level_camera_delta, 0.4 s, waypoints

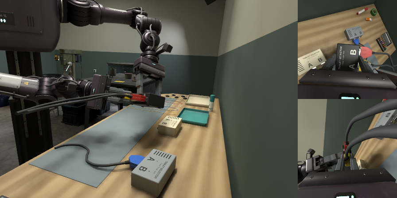R -63 134 540, 98 8 -16, -13 93 -35, 15. L 7 129 569, 3 84 -54, -79 -31 -52, 69. Camera 299, 1 25 97, 100 -5 0

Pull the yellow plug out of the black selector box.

R499499501500500500485 L501500502500500500490
